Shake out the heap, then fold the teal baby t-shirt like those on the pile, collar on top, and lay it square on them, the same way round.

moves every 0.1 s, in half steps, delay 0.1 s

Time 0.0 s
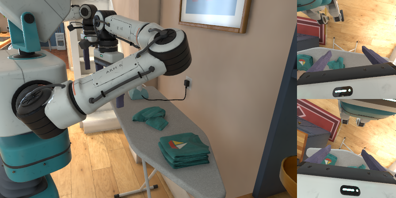C523 R467579430500600500440500580128e512524372 L434573504500600500439500580128e363518523

hold
B500500504
B500500514
B500500528
R498500502 L498500502 B500500542
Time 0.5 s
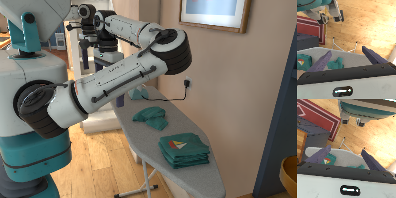C523 R465579435500600500435500576128e513524377 L428573506500600500435500576128e358518521

B500500553
L498500500 B500500562
L498500500 B500500568
B500500572
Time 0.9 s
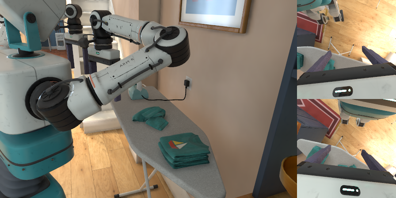C523 R457579447500600500421500562128e515524399 L407573511500600500421500562128e336518512

B500500573
B500500570
B500500565
R500500500 B500500558
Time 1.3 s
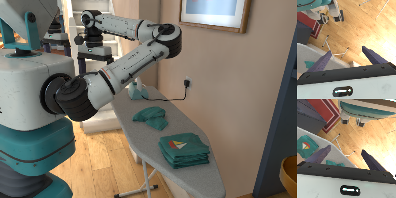C523 R445579459500600500410500544128e513524424 L383573510500600500410500544128e313519497

B500500548
B500500536
L502500500 B500500522
B501500509
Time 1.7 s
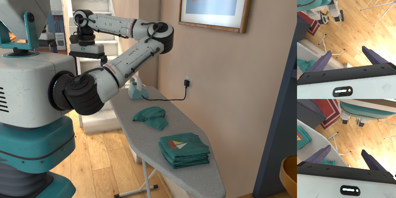C523 R440579464500600500406500535128e509524438 L373573509500600500406500535128e302519486

R502500498 L504500500 B508500501
R502500500 B520500499
B535500499
B547500500
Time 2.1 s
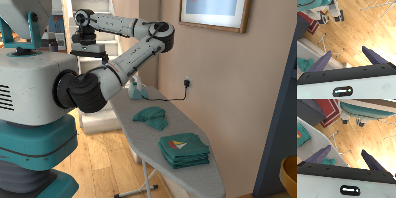C523 R442578471500600501406500535128e512524445 L376573516500600500406500535128e306518494

B555500500
B558500500
B558500500
B554500500
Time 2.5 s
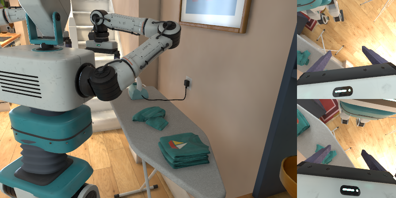C523 R452579495500600500406500535128e521524469 L385573540500600500406500535128e314518518

B545500500
B534500500
B520500500
B507500499
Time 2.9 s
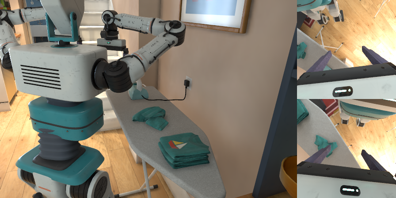C523 R457579510500600500406500535128e527524484 L391573555500600499406500535128e320518533

B499500493
B498500483
B499500473
R504500502 B500500463
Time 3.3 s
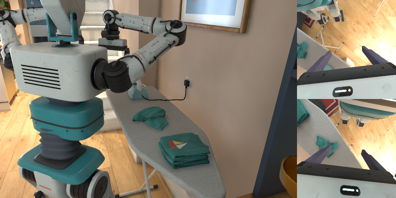C523 R460579507500600500408500540128e528524478 L396573555500600500408500539128e324518537

B501500454
L502500498 B501500446
B501500439
L502500500 B500500432
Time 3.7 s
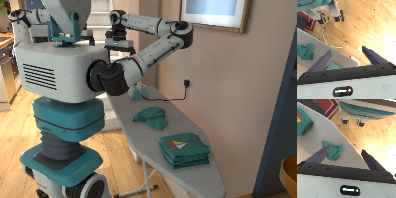C523 R469578499500600500416500554128e532524459 L414573557500600500416500554128e340518550

B500500428
R500500498 B500500425
B500500423
B500500421
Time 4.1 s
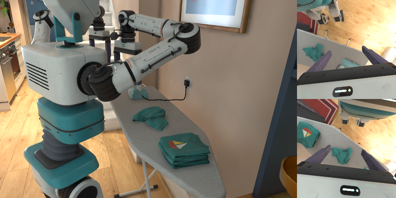C523 R480579485500600500430500572128e532524432 L439573554500600500430500572128e366518564

B500500422
B500500425
B500500429
B500500433
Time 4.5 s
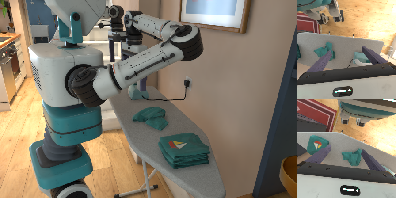C523 R487579466500600500451500587128e525524405 L466573543500600500451500587128e394518572

B500500439
B500500446
B500500455
B500500464
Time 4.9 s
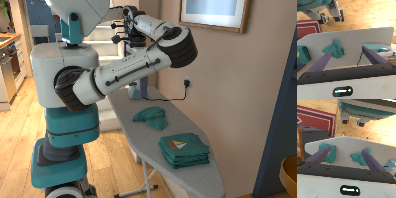C523 R489579455500600500464500593128e516524386 L479573535500600500464500593128e416518573

B500500473
L498500502 B500500483
R500500502
hold
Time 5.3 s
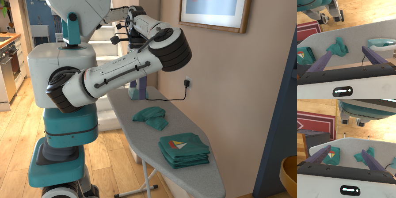C523 R490578451500600500470500595128e512524381 L484573531500600500469500595128e423518573

hold
hold
hold
R502504504500502500493
R504508510500506500486
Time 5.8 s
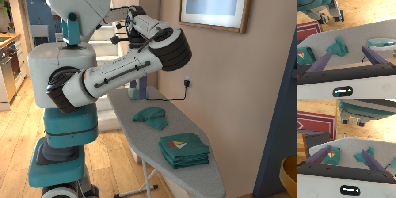C523 R490579452500600500470500595128e513524381 L484573531500600500469500595128e422518573

R509514518500512500500
R513518526500516500489
R515526532500520500500
R517530537500524500493
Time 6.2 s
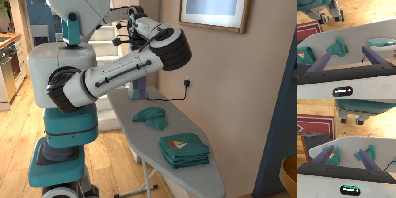C523 R492583457500600500481500598107e514525386 L484573531500600500469500595128e422518573

R521534543500526500500
R524538547500528500492
R524542551502532500500
R526544553502534498493
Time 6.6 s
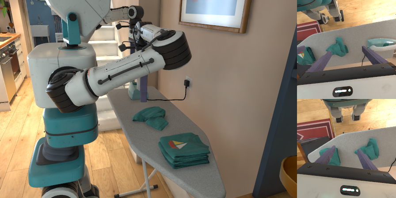C523 R497590466500600499500501600092e515527395 L484573531500600500469500595128e422518573

R526548553500534498500
R524548553502534500493
R526548553502532500500e499514544
R526548549502530500493
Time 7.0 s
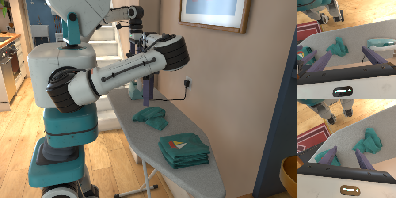C523 R502601478500600500526500596078e516531405 L484573531500600500469500595128e422518573

R522548547502530500500
R519548543502528500493
R519544537500524498500
R515542532500522498492
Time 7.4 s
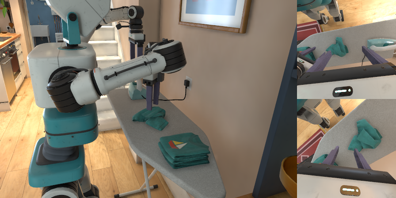C523 R508612488500600500549501587064e515536415 L484573531500600500469500595128e422518573

R511540524502516498500
R509536518502512500500
R506534512500510500500
R504534508500506500497
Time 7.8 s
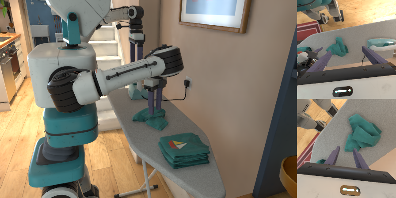C523 R510621493500600499558501581056e515541419 L484573531500600500469500595128e422518573

R502536506502504500500
R502536504502504500500
R502534504500504500500
R502534504500504500497
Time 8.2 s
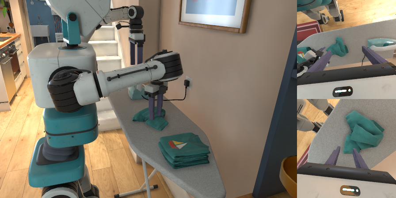C523 R510629494500600500561500580053e515545421 L484573531500600500469500595128e422518573

R500530504500504500500
R500524502
R500518502500502498500
R502512502
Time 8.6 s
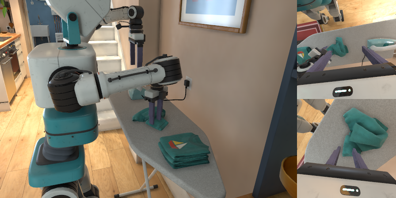C523 R510634494500600500562500578050e515548422 L484573531500600500469500595128e422518573

hold
hold
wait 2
R500502500
R500508500
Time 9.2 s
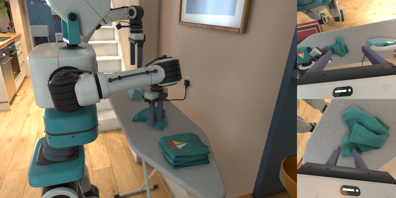C523 R511635494500600500562500578050e515549422 L484573531500600500469500595128e422518573

R500512500
R498512500
R498510500
R500510500
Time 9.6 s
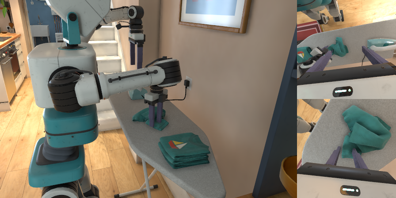C523 R510638494500600500562500578050e515550422 L484573531500600500469500595128e422518573

R500512500
R500512500500500502500
R500512498
R500514498
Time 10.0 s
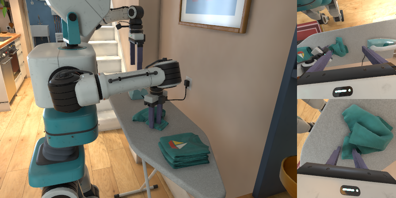C523 R510639495500600500562500578049e516551422 L484573531500600500469500595128e422518573

R500500500
hold
hold
hold
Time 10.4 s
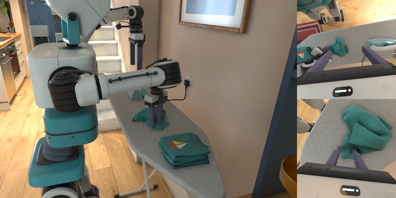C523 R510639495500600500562500578049e515551422 L484573531500600500469500595128e422518573

R500502498500500500500
hold
R500502500
hold
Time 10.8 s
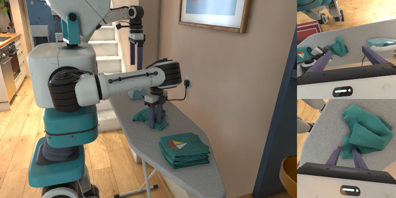C523 R510639495500600501562499578050e516551422 L484573531500600500469500595128e422518573

R500504498
R500506498
hold
hold
R500506498
hold
hold
hold
hold
R500506500
hold
R500506498
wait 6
R500508498498500500492
hold
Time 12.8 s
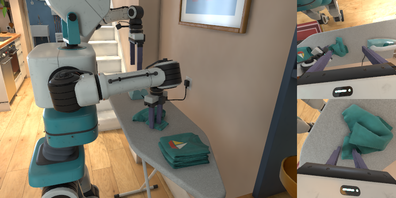C523 R510639495500600501562499578049e516551422 L484573531500600500469500595128e422518573

R500506498
hold
hold
hold
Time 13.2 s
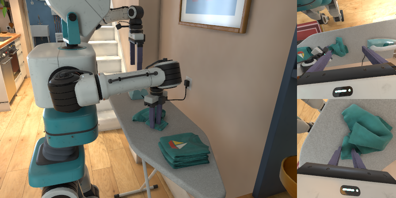C523 R511639495501600501562499578042e516551422 L484573531500600500469500595128e422518573

R498506498498500502493
hold
R498506498498500502494
hold
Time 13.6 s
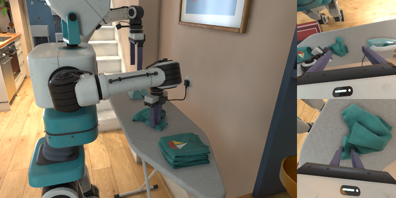C523 R511639495500600501563499578029e516551422 L484573531500600500469500595128e422518573

R498506496498500502494
hold
R498506496498500500494
hold
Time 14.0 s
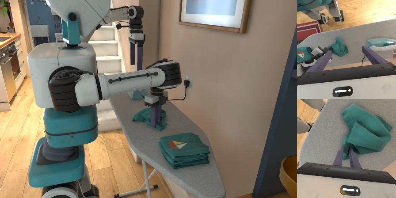C523 R511640495500600501563499578018e516551422 L484573531500600500469500595128e422518573

R498506498
R498506498498500502500
R498508498498500502494
hold
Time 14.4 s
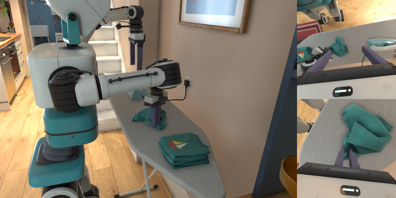C523 R511640495500600501563499578012e516551422 L484573531500600500469500595128e422518573

R498506498498500502496
hold
R498506498498500500495
hold
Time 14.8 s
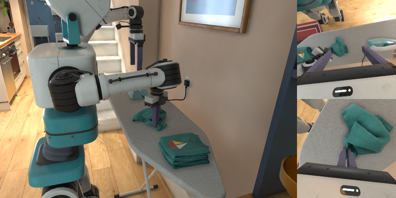C523 R511640495500600500563500578003e515551423 L484573531500600500469500595128e422518573

hold
R498508498
hold
R498506496500500502500
hold
R498508498
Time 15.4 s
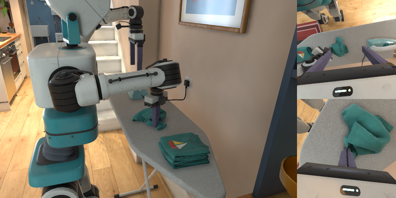C523 R511640495500600501563499578003e516551422 L484573531500600500469500595128e422518573

hold
hold
R500500500500500500500
R500500496
R498500492498502500500
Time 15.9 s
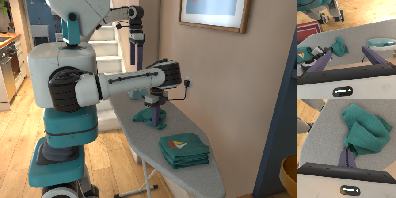C523 R511640494500600501563499578003e516551422 L484573531500600500469500595128e422518573

R498492490498504500500
R498484488498504500500
R498482486498506502500
R499484484498506502500
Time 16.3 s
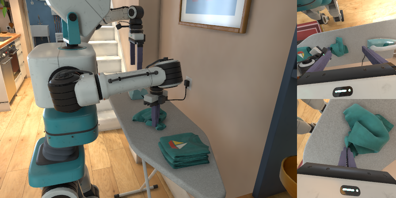C523 R510637492500600500565500576003e516549420 L484573531500600500469500595128e422518573

R499488482500506500500
R499490478500508500500
R501490474500510500500
R501490470498512500500
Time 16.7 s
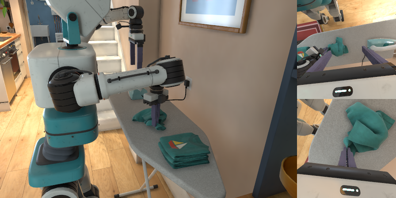C523 R510634486500600500571500571003e518547415 L484573531500600500469500595128e422518573

R499492464498514500500
R499492462500514500500
R501492460500514500500
R501492458498514500500
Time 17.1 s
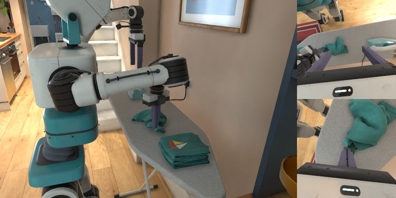C523 R510632479500600500577500564003e519544407 L484573531500600500469500595128e422518573

R501494460498514500500
R501494462500514500500
R501494462500514502500
R501494466498514502500
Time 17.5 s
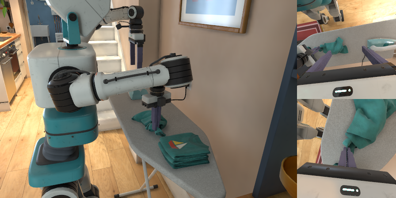C523 R510631469499600500584501554003e520543399 L484573531500600500469500595128e422518573

R499496472498512500500
R499498476498508500500
R501498482500506500500
R500498488500504500500
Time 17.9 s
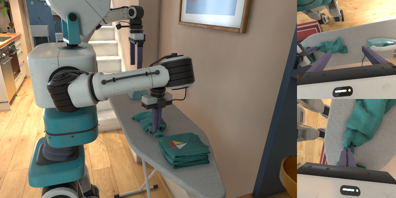C523 R510630465499600499587501550003e520542394 L484573531500600500469500595128e422518573

hold
hold
hold
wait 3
L502502500500502500495
